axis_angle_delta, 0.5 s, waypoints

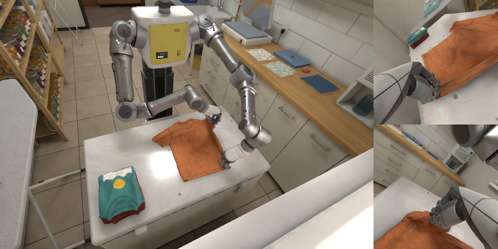R 496 132 82, 3 13 -99, 21 97 13, 0, tips 17 42 135, 26 54 136, 9 56 136, -11 51 131. L 749 85 44, 0 9 -100, 7 99 9, 0, tips 20 -55 130, 27 -62 137, 6 -57 135, -11 -53 132. Base. Camera 1050 -355 829, -58 33 -74, 41 91 9

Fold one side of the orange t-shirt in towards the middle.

right position: -0.4 -4.6 1.4; rotation: 0.57 -0.05 0.82 8.2; thumb: 0.7 4.8 -2.9; index: -0.9 -2.7 -1.5; middle: -0.4 -1.5 -0.9; ring: 0.0 0.0 0.0
left position: -0.1 -0.9 0.2; rotation: 0.99 -0.11 0.00 5.8; thumb: 0.4 -3.0 -2.0; index: -0.8 2.9 -1.5; middle: 0.0 1.4 -0.8; ring: 0.0 0.1 0.0
base: 0.0 0.0 0.0
